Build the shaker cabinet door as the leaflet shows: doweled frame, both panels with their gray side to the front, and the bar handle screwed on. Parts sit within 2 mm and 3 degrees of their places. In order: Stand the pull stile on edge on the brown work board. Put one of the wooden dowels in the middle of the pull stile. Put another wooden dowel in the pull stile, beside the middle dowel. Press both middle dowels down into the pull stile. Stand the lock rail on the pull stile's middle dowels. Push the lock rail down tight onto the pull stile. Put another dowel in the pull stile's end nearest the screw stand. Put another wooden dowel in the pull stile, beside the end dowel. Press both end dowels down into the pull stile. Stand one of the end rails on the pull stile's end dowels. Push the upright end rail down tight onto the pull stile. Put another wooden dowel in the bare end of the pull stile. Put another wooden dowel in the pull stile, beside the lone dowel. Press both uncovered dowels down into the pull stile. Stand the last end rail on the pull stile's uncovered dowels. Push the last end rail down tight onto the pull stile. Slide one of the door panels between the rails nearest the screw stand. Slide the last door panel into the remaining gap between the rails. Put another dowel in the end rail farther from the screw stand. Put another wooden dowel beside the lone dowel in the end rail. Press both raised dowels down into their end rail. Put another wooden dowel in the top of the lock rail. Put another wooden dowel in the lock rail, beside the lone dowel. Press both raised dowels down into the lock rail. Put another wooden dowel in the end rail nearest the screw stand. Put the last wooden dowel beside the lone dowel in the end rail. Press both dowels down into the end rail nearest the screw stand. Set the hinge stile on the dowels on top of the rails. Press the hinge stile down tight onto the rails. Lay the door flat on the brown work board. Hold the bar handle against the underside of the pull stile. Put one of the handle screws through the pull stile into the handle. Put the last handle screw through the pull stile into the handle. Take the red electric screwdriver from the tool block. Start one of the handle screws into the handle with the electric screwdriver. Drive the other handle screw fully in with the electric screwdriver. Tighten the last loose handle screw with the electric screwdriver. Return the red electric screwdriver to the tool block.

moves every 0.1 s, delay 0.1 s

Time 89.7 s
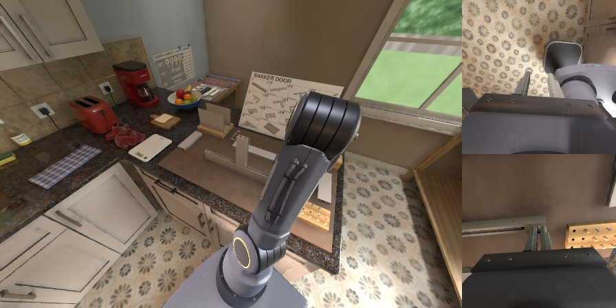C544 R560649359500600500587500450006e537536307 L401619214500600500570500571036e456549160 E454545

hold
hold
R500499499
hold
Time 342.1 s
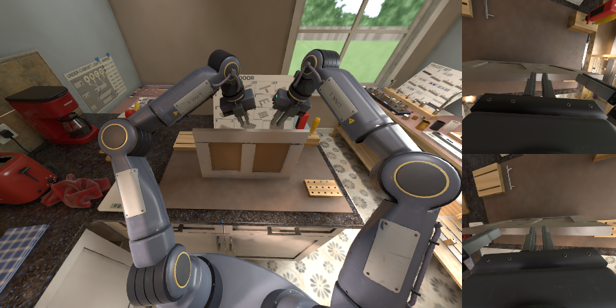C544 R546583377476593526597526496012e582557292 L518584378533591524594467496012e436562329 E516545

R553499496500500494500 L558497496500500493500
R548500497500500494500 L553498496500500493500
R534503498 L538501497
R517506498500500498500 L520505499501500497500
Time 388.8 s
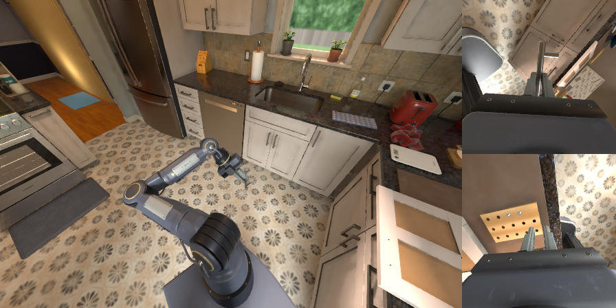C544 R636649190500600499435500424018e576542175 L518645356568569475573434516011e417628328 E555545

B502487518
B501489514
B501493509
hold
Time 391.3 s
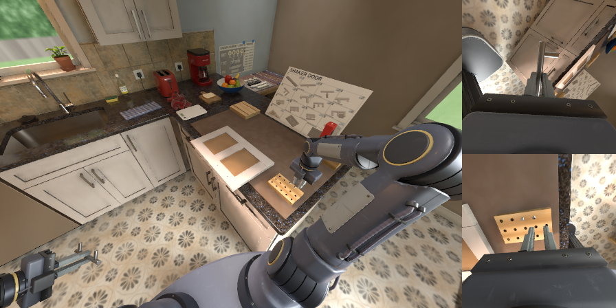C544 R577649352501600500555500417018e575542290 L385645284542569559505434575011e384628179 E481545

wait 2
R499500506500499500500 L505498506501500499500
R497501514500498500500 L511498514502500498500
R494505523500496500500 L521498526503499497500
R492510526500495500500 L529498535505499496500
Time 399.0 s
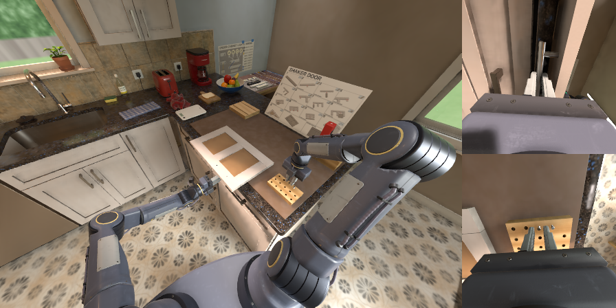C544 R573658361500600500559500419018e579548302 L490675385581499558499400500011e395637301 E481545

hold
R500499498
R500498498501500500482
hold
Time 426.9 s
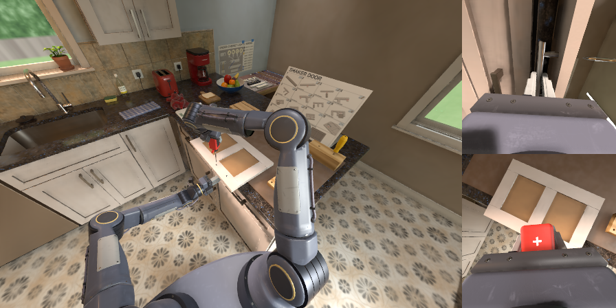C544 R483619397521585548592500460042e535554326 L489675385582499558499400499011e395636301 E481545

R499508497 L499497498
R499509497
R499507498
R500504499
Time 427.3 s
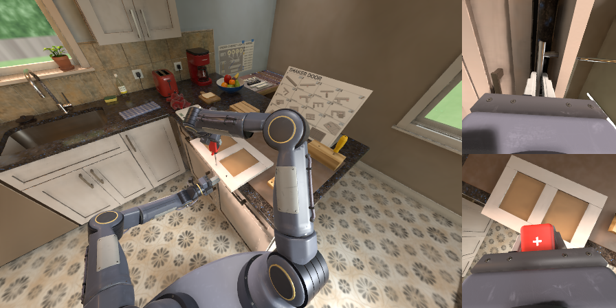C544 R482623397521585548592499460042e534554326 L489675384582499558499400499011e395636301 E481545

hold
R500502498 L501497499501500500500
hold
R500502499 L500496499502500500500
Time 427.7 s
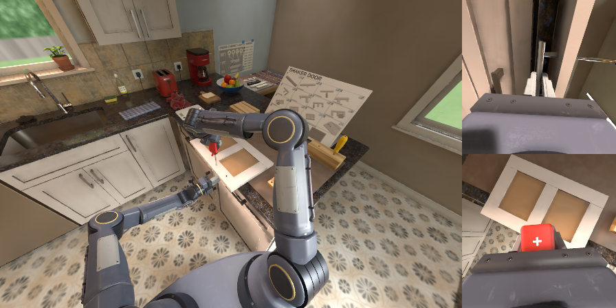C544 R482623397521585549592500460042e534555327 L489675384582499558499400500011e395636301 E481545

R501503499 L500496499
L500496499503500501500
R501503498
L501496499502500500500
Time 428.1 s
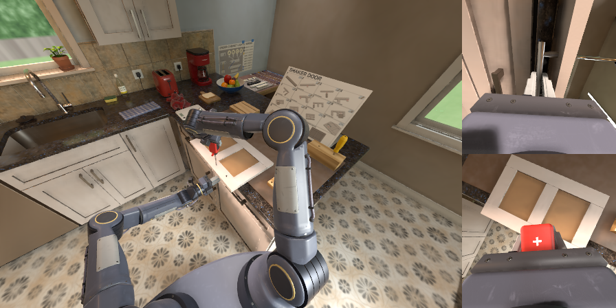C544 R482624397521585549592500460042e534555327 L489675384582500558501400499011e395636301 E481545

L501496499
hold
hold
hold
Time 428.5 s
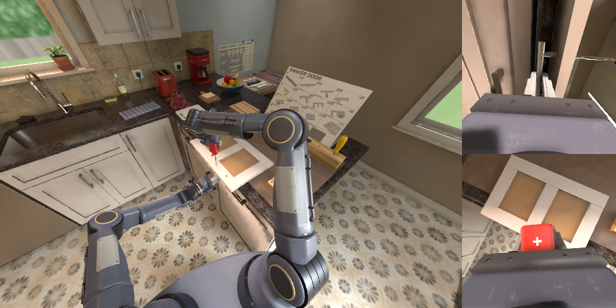C544 R482624397521584549592500460042e534555327 L489675384582500558500400499011e395636301 E481545

hold
hold
hold
hold
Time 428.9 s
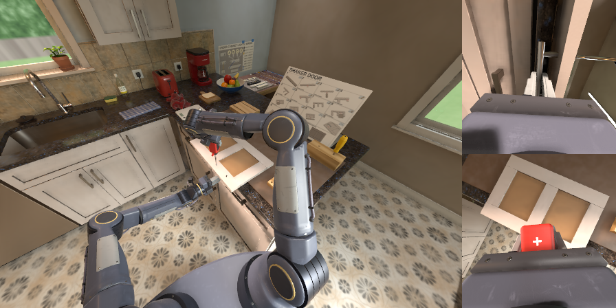C544 R482624397521584549592500460042e534555327 L489675384582500558500400499011e395636301 E481545

hold
hold
hold
R500502498
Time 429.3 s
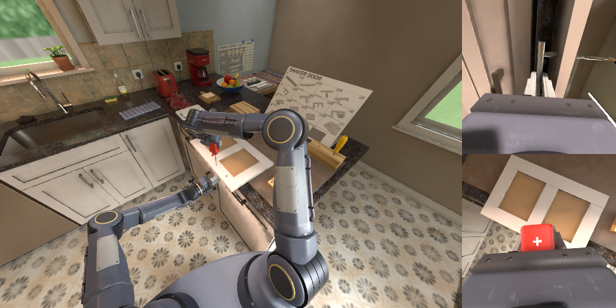C544 R482624397521584549592500460042e534555327 L489675384582500558500400499011e395636301 E481545

hold
hold
hold
hold
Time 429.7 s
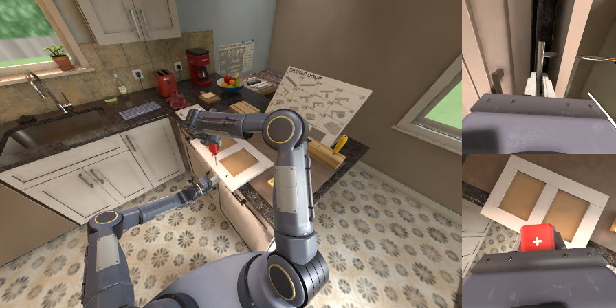C544 R482624397522584549592500460042e534555327 L489675384582500558501400499011e395636301 E481545

hold
hold
hold
hold
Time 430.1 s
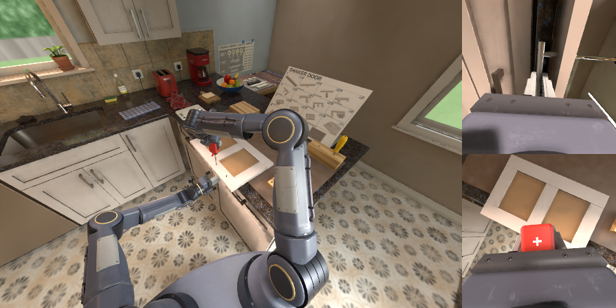C544 R482624397522584549592500460042e534555327 L489675384582500558500400499011e395636301 E481545

hold
hold
R500496498 L501497499501500499500
R501489497 L501497499500500498500
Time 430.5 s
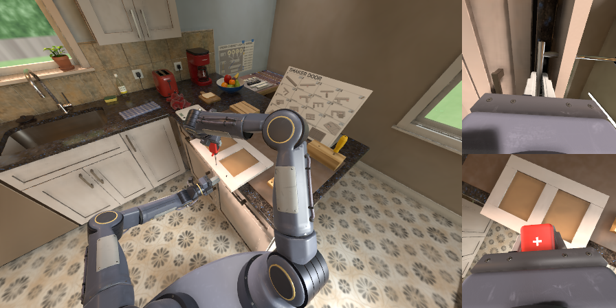C544 R482624397522585549592500460042e534555327 L489675384582500558500400499011e395636301 E481545

R505484492499500501500 L500498499
R509483486
R517489477499500500500
R522495470e523487484
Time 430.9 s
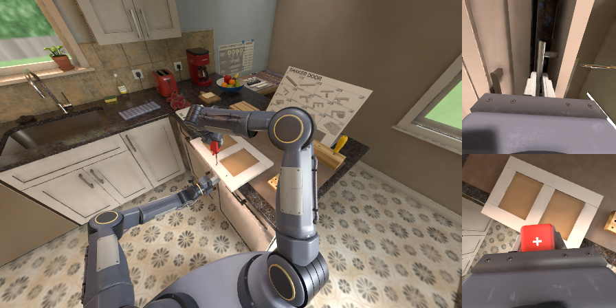C544 R485619393521585548592500460042e536552324 L489675384582499558499400499011e395636301 E481545

R526498467
R525498468
R520498474
R513498482
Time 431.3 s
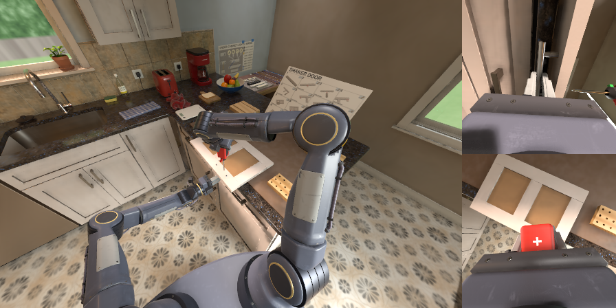C544 R495618381521585548592500460042e546546315 L489674384582499558499400499011e395636301 E481545

R506499490
hold
hold
hold
hold
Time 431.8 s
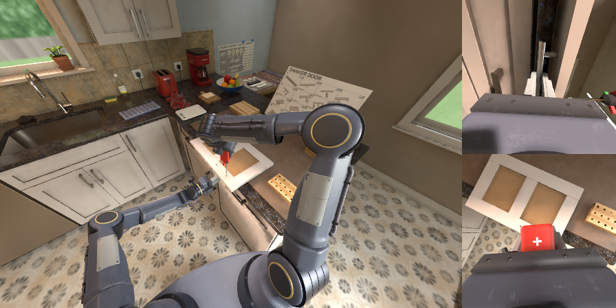C544 R497619378521585547592499460042e549544312 L489674384582499558499400499011e395636301 E481545

hold
hold
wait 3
R500501499
R500505500
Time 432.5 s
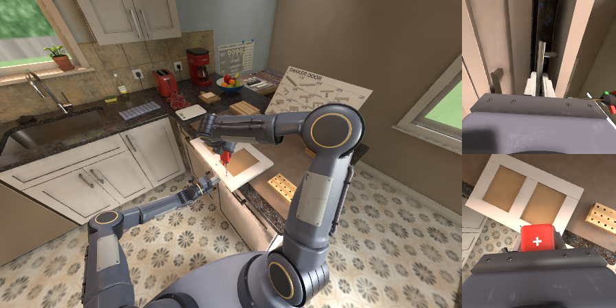C544 R497619378521585548592499460042e549544312 L489675385582499558499400499011e395636301 E481545

R499508501
R499509501
R499507500
R500504498
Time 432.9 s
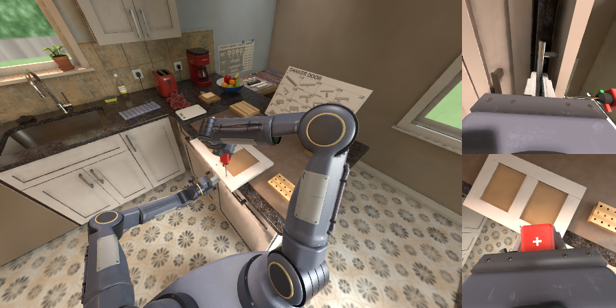C544 R497623378521585547592499460042e548545314 L489674384582499558499400499011e395636301 E481545

R500502498 L500497499500500499500
hold
R500501499
R500502498 L500497499500500498500
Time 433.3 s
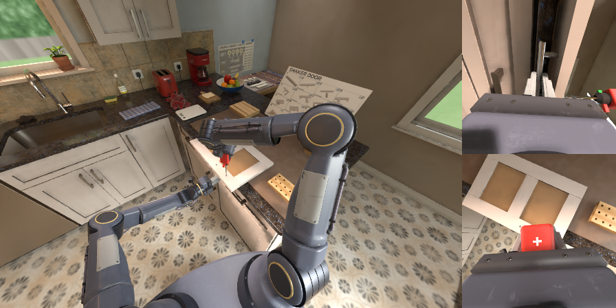C544 R497623379521585548592499460042e548545314 L489675385582499558499400500011e395636301 E481545

L500496499499500498500
R500501498
hold
R501501499
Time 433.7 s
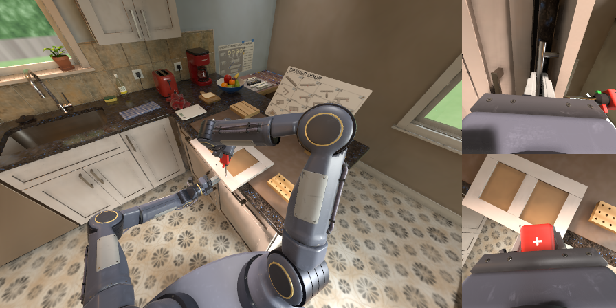C544 R497624378521585548592499460042e548545314 L489675385582500558499400501011e395635301 E481545

hold
hold
hold
hold
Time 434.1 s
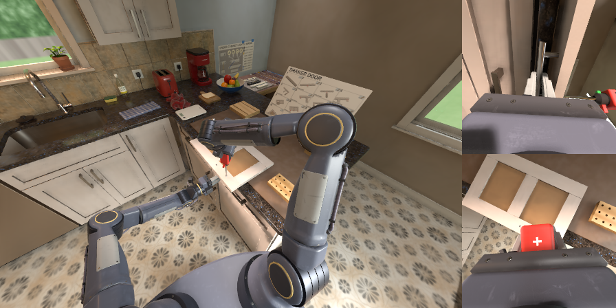C544 R497624378521585547592499460042e548545314 L489675385582500558499400501011e395635301 E481545

hold
hold
hold
hold
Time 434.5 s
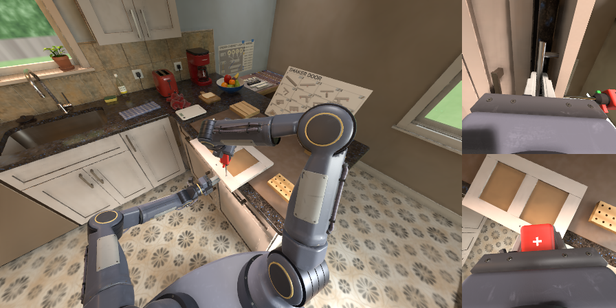C544 R497624378521585547592499460042e548545314 L489675385582500558499400501011e395635301 E481545

hold
hold
R500501499
hold
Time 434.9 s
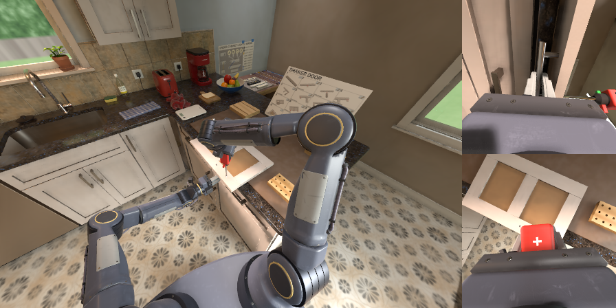C544 R497624378521585547592499460042e548545314 L489675385582500558499400501011e395635301 E481545

hold
hold
hold
hold
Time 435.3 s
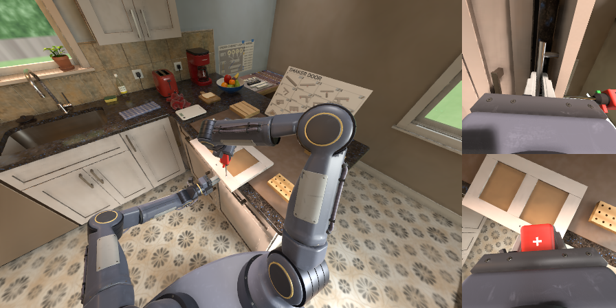C544 R497624379521585547592499460042e548545314 L489675385582500558499400501011e395635301 E481545

hold
hold
hold
hold
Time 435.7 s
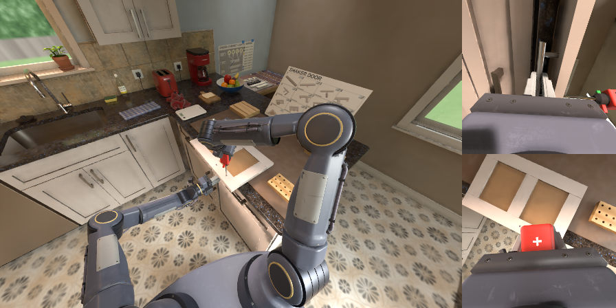C544 R497624379521585547592499460042e548545314 L489675385582500558499400501011e395635301 E481545

hold
hold
R500502498
hold
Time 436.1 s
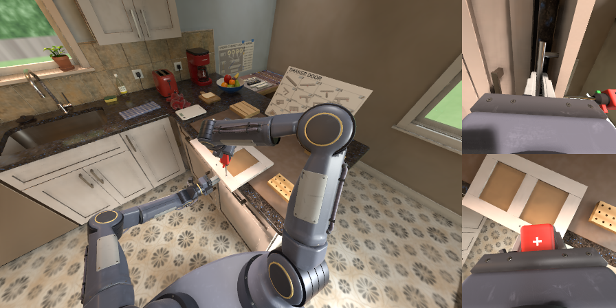C544 R497624378521585547592499460042e548545314 L489675385582500558499400501011e395635301 E481545

L501495499499500498500
hold
R501503499
hold
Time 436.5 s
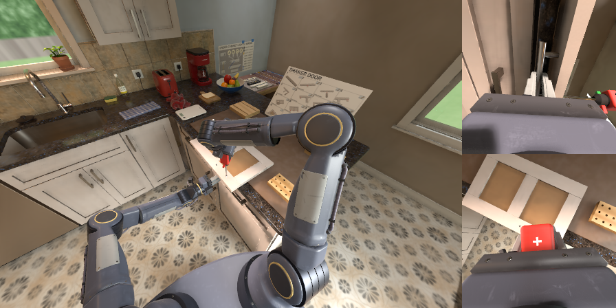C544 R497624378521585548592499460042e548545314 L489675385582500558499400501011e395635301 E481545

hold
L501495499500500497500
hold
hold
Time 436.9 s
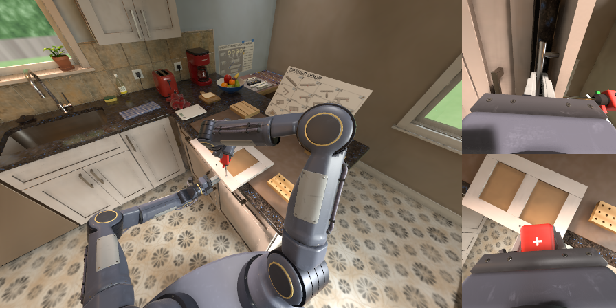C544 R497624378521585548592499460042e548545314 L489675385582500558499400501011e395635301 E481545

hold
hold
hold
hold
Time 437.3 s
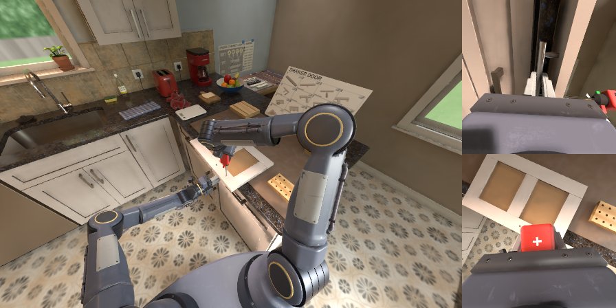C544 R497624378521585548592499460042e548545314 L489675385582500558499400501011e395635301 E481545

hold
R500503499
hold
hold
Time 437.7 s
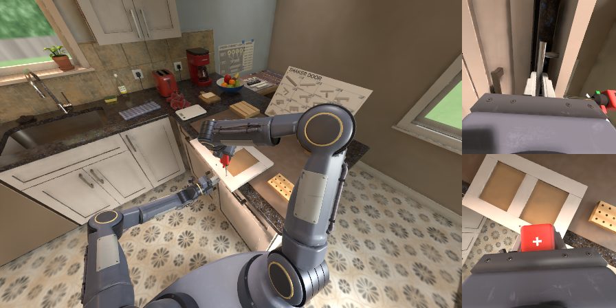C544 R497624378521585547592499460042e548545314 L489675385582500558499400502011e395635301 E481545

hold
hold
hold
hold
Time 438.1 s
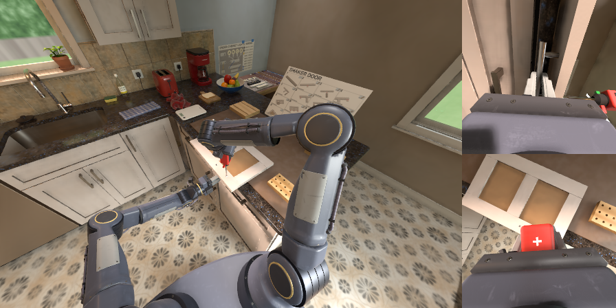C544 R497624378521585547592499460042e548545314 L489675385582500558499400502011e395635301 E481545

hold
hold
hold
hold
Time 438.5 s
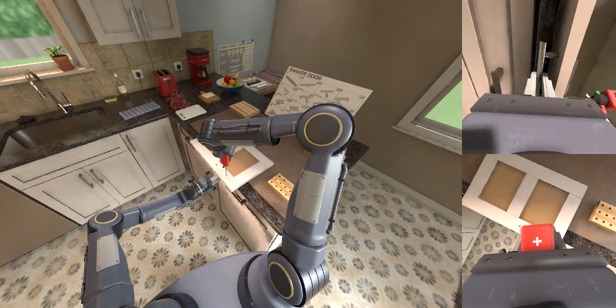C544 R497624378521585547592499460042e548545314 L489675385582500558499400502011e395635301 E481545

hold
hold
R500503499
hold
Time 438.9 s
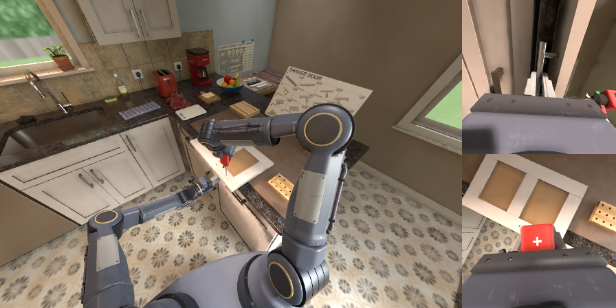C544 R497624378521585547592499460042e548545314 L489675385582500558499400502011e395635301 E481545

hold
hold
hold
hold
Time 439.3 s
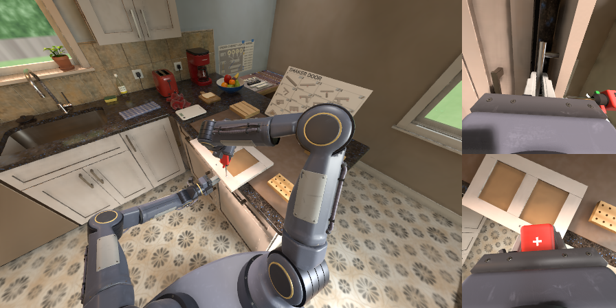C544 R497625378521585547592499460042e548545315 L489675385582500558499400502011e395635301 E481545

hold
hold
hold
R501503498
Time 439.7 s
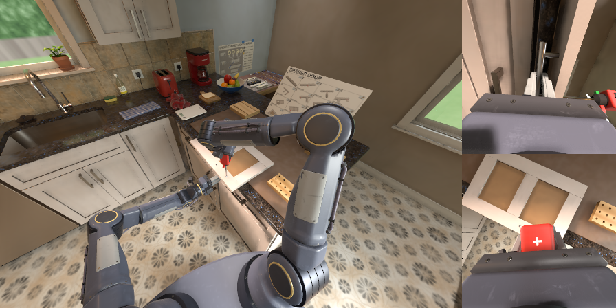C544 R497625378521585547592499460042e548545315 L489675385582500558499400502011e395635301 E481545

hold
hold
R500503499
hold
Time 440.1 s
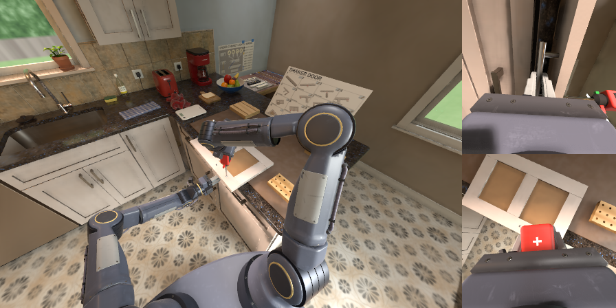C544 R497625378521585548592499460042e548545314 L489675385582500558499400502011e395635301 E481545

hold
hold
hold
hold
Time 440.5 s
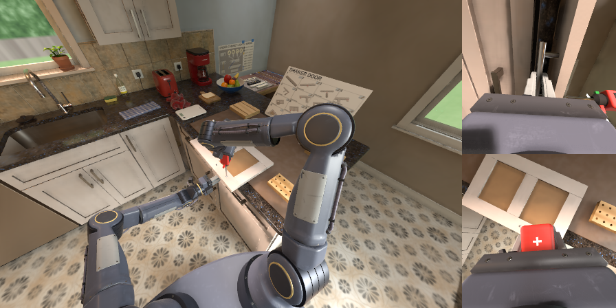C544 R497625378521585548592499460042e548545314 L489675385582500558499400502011e395635301 E481545

hold
hold
hold
R500503499
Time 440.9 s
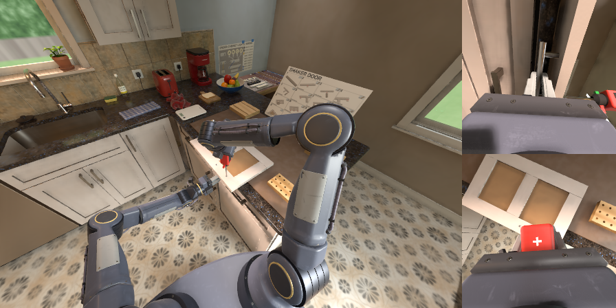C544 R497625378521585548592499460042e548545314 L489675385582500558499400502011e395635301 E481545

hold
hold
hold
hold
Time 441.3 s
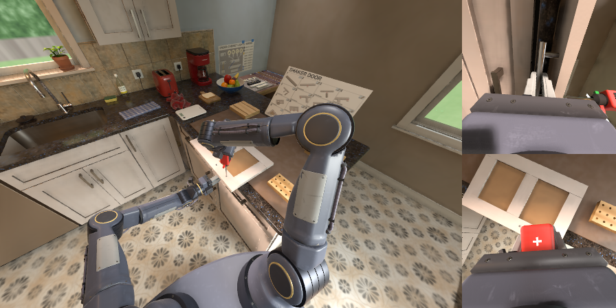C544 R497625378521585547592499460042e547545315 L489675385582500558499400502011e395635301 E481545

hold
R501503499
hold
hold
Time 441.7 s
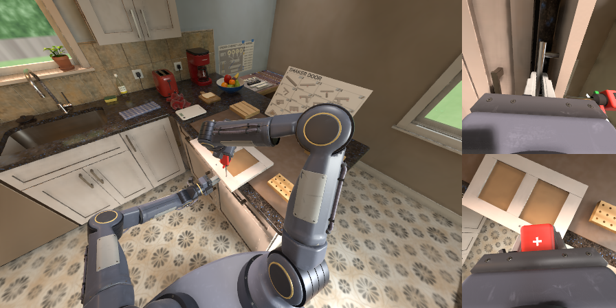C544 R497625378521585547592499460042e548545315 L489675385582500558499400502011e395635301 E481545

hold
hold
hold
R500503499
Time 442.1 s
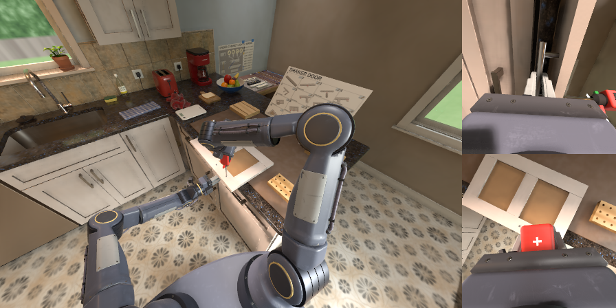C544 R497625378521585547592499460042e548545315 L489675385582500558499400502011e395635301 E481545

hold
L500495498500500498500
hold
hold
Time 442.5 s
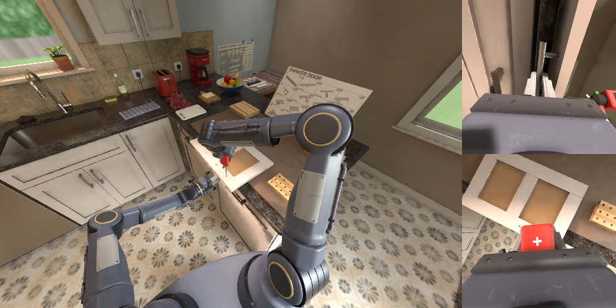C544 R497625378521585547592499460042e547545315 L489675385582500558499400502011e395635301 E481545

hold
hold
hold
hold
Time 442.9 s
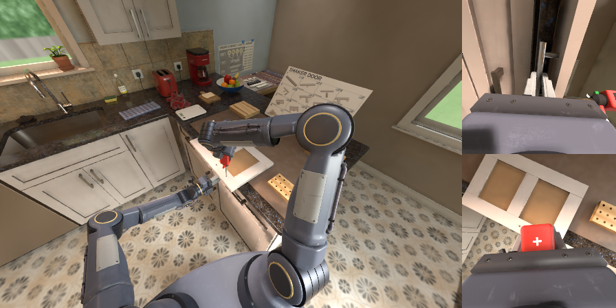C544 R496625378521585547592499461042e547545315 L489675385582500558499400502011e395635301 E481545

hold
hold
hold
hold
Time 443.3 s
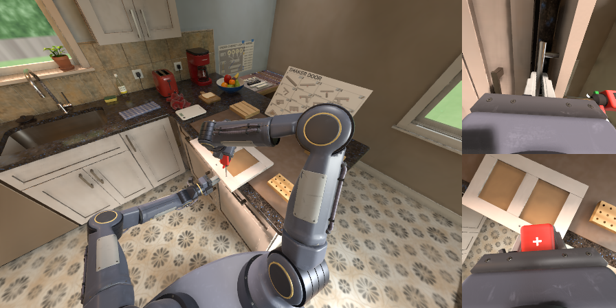C544 R496625378521585548592499461042e548545315 L489675384582500558499400502011e395635301 E481545

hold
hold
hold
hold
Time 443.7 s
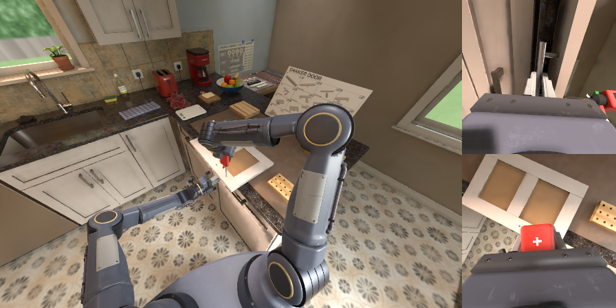C544 R496625378521585548592499461042e548545315 L489675384582500558499400502011e395635301 E481545

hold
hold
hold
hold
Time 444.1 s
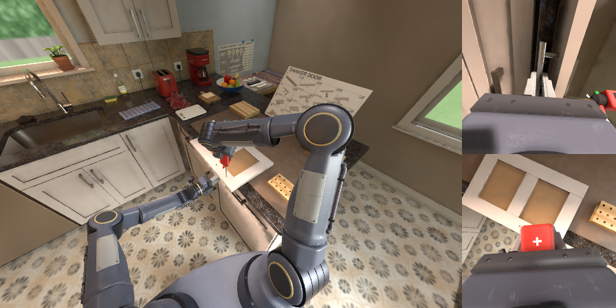C544 R496625378521585548592499461042e548545315 L489675384582500558499400502011e395635301 E481545

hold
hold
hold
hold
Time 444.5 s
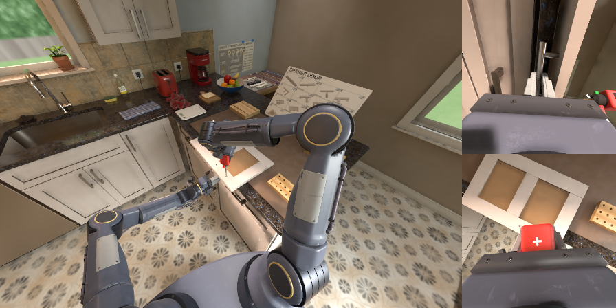C544 R496625378521585548592499461042e548545315 L489675384582500558499400502011e395635301 E481545

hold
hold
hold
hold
